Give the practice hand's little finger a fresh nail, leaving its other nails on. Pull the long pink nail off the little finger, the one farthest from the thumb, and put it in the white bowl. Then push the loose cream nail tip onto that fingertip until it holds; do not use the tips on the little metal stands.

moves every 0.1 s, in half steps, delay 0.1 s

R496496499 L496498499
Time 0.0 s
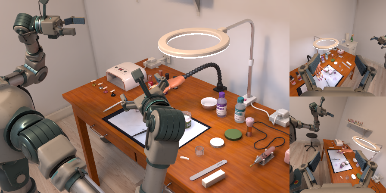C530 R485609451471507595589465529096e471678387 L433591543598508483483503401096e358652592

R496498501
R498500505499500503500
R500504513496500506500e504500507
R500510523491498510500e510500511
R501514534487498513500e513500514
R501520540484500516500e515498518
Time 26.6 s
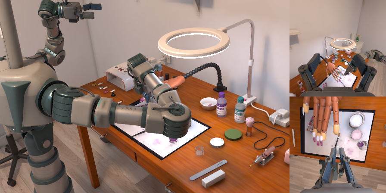C530 R487683559513594531573512433011e508651470 L443591587598508483483503402096e369652636

R509498514
R507498508
R504496505
hold
hold
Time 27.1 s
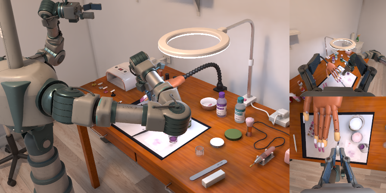C530 R489683562514594530570512430011e508652473 L443591587598508483483503402096e369652636

hold
R501498504
R504498507499500498500
R504496507
R502496506
R501496504
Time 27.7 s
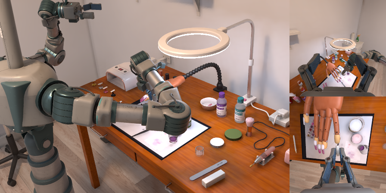C530 R490683563515594530571511430011e508652474 L443591587598508483483503402096e369652636

hold
hold
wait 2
R498496501
R501494502
R502494506502500499500
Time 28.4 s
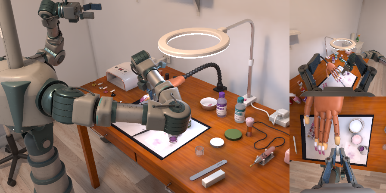C530 R491683564515594530571511430011e508652475 L443591587598508483482503402096e369652636

R504494505
R504496505
R504494505
R502494506
R501496504
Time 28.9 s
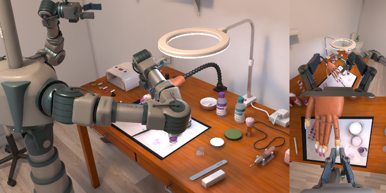C530 R493683566515594531571512430011e508652476 L443591587598508483483503402096e369652636

R501496502
R501496502
R501496504
hold
R501496502
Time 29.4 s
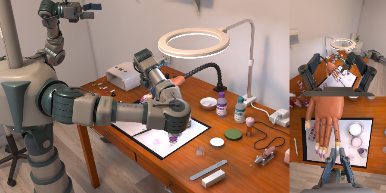C530 R494682567515594531571512430011e508651476 L443591587598508483482503402096e369652636

R501496504
hold
hold
R498496501
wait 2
R498498501499500498510
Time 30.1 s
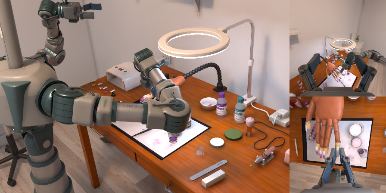C530 R494682567515594531571512430010e508651477 L443591587598508483482503402096e369652636

hold
R497498499500500500500
R497496499
R495498498
R489500493
